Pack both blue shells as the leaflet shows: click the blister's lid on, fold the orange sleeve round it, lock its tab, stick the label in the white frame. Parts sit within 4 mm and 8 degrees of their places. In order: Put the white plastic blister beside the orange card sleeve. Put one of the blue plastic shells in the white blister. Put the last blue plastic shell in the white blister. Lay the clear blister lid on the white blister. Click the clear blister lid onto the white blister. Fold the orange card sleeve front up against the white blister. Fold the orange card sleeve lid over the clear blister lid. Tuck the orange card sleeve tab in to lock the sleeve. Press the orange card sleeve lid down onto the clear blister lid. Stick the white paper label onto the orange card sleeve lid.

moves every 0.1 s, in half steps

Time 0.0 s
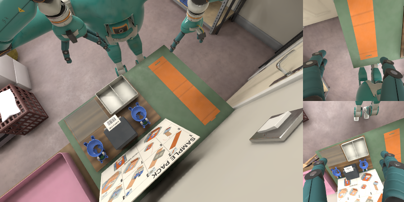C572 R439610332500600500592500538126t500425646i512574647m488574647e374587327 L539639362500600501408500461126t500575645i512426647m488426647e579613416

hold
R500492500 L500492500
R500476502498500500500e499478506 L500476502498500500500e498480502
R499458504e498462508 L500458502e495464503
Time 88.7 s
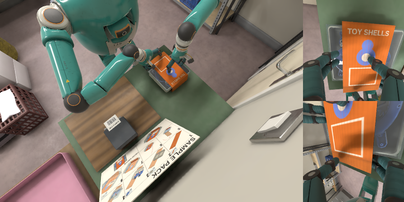C572 R502678368545581537437558448070t500456646i512543646m488543646e427628290 L530676355491599493424489436069t500544645i512458646m488458646e573617424

hold
Li500498501
R502504498494500507500 L500516498498502502500
R504506499488500516500 L501518496503502497500i500498500
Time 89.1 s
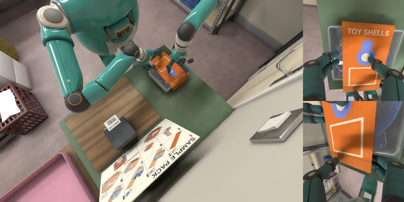C572 R502679368542584535435554446069t500456646i512542647m488543646e428628290 L530676355493600494424490436069t500544645i512457647m488458647e573617424

R506510501483500523500 L501520496506500493500m500498501
R506512501480500526500 L501520496506500493500
R502514498480502524500 L500520498503502495500m500497501
R501516496481510522500 Lt500501501i500499500
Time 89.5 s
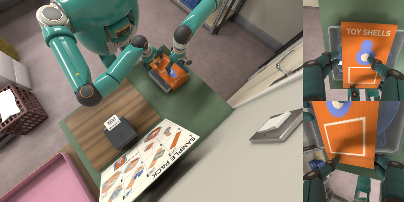C572 R502681368527594522427534441070t500455646i512542647m488543646e441623295 L529676355498600497423497436069t500543645i512456647m488457647e571617419

R495516493481518518500i500501501 Lt500502501i500501500m500497500
R489518487481522512500i500501500
R487518487478520507500
R490516488472516508500t500507500i500496499m500496500
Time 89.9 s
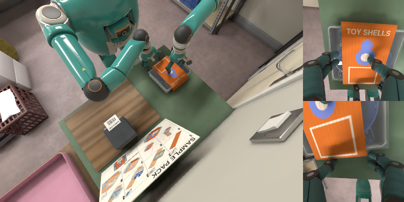C572 R500684366522598504417521448072t500454646i512543647m488543646e448621299 L529676354498600497423496436069t500543645i512457647m488457647e571617419

R497510493469512509500t500512499i500491499m500492499 Lt500503501
R499508496467510509500t500502500i500501500m500501500e560476544
R499506496468508507500
R499506496472508506500t500496501
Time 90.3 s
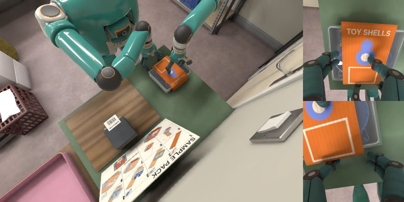C572 R499685365516596479414504450067t500458645i512542647m488542646e460617308 L530676354498600496423496436069t500543645i512457647m488457647e571617419

R501506496481506504500t500497500i500502500 Lt500503501m500497500
hold
Rt500498500
R503502497500502500500 Lt500504502
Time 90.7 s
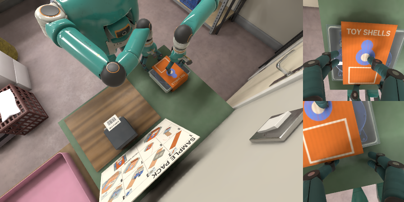C572 R499685364515595473413500451070t500456645i512543647m488543646e464616312 L530676354497600496423496436069t500543645i512457647m488457647e571617420

hold
hold
hold
hold
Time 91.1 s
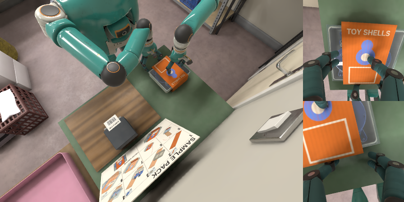C572 R499685364515595472413500451070t500456645i512543647m488543646e464616312 L530676354497600496423495436069t500543646i512457647m488457647e572617420

L499518504502500502500t500505500
L501516504496500507500m500498500
R503496497 L501512504493500511500
R503492497500500500500 L499510504493500511500
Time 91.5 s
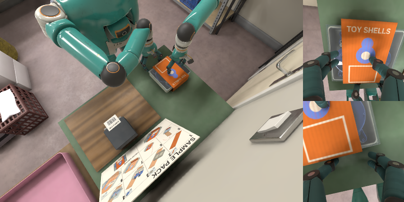C572 R499685364515595473413500452071t500455645i512543647m488543646e464616312 L530676355493600493424490436074t500547646i512457646m488456646e572617423

R502490498496500499500 L500512502t500498499
R502490498493500496500 L498512502497500505500t500497499
R505494497487500493500t500501500 Lt500497499
R505498495486502491500 Lt500497500m500499501
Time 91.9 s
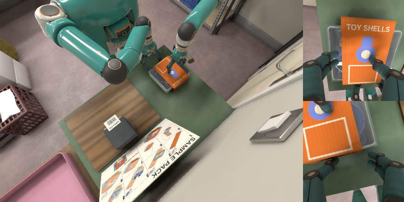C572 R499683364519592466413499451070t500456646i512543647m488543646e466614313 L530676355492599491424488436073t500546645i512456646m488456646e573617425

R505500495489502493500 Lt500497500
Lt500496500
hold
hold
Lt500497500i500501500m500499501
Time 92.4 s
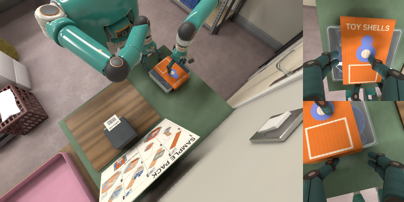C572 R499683363520591463413499451069t500457646i512543647m488543646e467614315 L530676355491599491424488436071t500545645i512456646m488456646e573617425

Lm500500502
R502500498502502498500t500498500 L499514504502500502500
R502502498506502501500 L497516503t500497501i500502501
R502504498509502504500 L498516502502500500500i500501500
R502504498515502507500 L498518502502500500500
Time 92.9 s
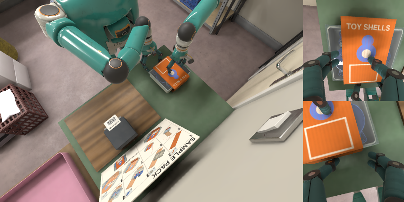C572 R499684363518592466413500451069t500457646i512543647m488543646e466614314 L530676355493599493424490436069t500544646i512457647m488457647e572617424

R500502498520500511500t500497500 L498518502502500500500
R500502500524500512500 L498518502502500498500t500498500i500499500
R502502500526500512500 L497518503502500498500i500499500
R502502498526500512500 L497518503502500498500
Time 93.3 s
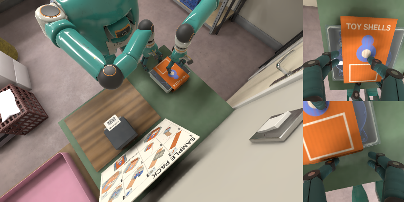C572 R499684364510598481413500451069t500456646i512543647m488543646e461616308 L530676354495600495423493436068t500543646i512457647m488457647e572617422

R503500497524502512500 L499520504t500499500
R503500497522502511500 L499520504502498500500
R505500495518500510500 L499520504502498500500t500500499
R508498492513500507500
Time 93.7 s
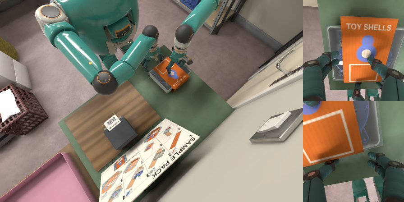C572 R499684364502600495412500452070t500456646i512543647m488543646e456618304 L530676354496600496423494436069t500543645i512457647m488457647e572617421

R508498492507500504500
R508500494 Lt500500501
R505500495 Lm500499500
hold
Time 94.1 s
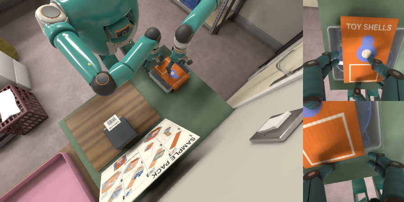C572 R500684363499600500413500451070t500456646i512543647m488543646e455619304 L530676354496600496423494436069t500543645i512457647m488457647e572617420

hold
R493498505 L499516504500498502500t500501501
R481496510 L499514504499498504500
R475488513503500497500t500499500 L499512504497498505500t500501501
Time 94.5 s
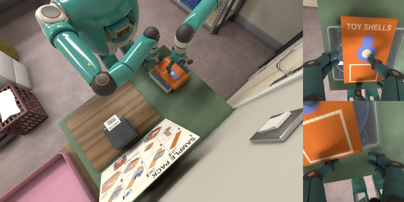C572 R498683364500600500413500451071t500454646i512543647m488543646e455619303 L530676355495600495423493436069t500544645i512457646m488457646e572617422

R474478506503496495500t500501500 L500510502496500507500m500499501
R474462496506492491500 L500510500
R476450488509488488500 L501510496
R477452485509488488500t500501500 L501510494497498503500
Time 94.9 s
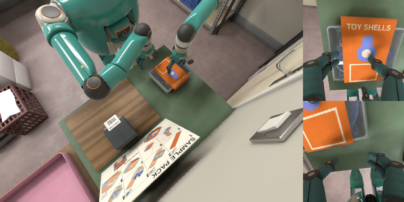C572 R492676364507600504416508447071t500455646i512543647m488543646e449615298 L530676354493600494423491436070t500544646i512457646m488457646e572617422

R482462488506490491500 L502510492m500499502
R491480494503494495500 L504510493
hold
L500512502t500500499m500501501
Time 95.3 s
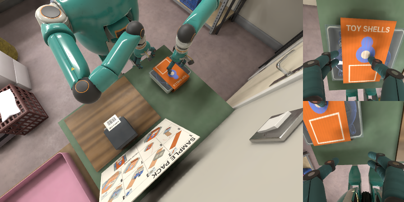C572 R490670362512599508419514443070t500455646i512543647m488543646e443613295 L530676354493600494424491435071t500544646i512457646m488456647e572617422

L499508506
L499494506
L497480503
L498468502
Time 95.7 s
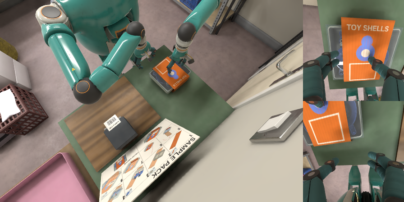C572 R490670362511599508419514443070t500455646i512543647m488543646e443613295 L530674354493599493424490436070t500544645i512457647m488457647e572616423

L500470502m500500499
L500482500
hold
hold
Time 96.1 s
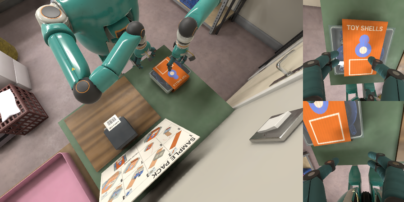C572 R490670362511599508419514443070t500455646i512543647m488543646e443613295 L530670354492599493424489436070t500544645i512457647m488457646e573614423

R500500500
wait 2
R500500500
hold
R498500502
hold
R500500500
hold
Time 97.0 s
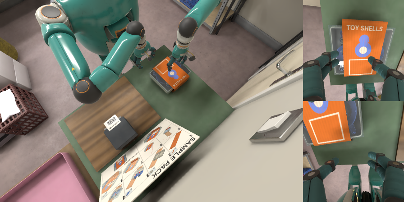C572 R490670362511599508419514443070t500455646i512543647m488543646e444613295 L530670354492599493424489436070t500544645i512457647m488457646e573614423

R507498489497498505500 L505500495497500503500
R515492471490492516500 L515498489494498509500
R521490460485488523500 L519502488494496509500
R524492456480486524500 L510512494
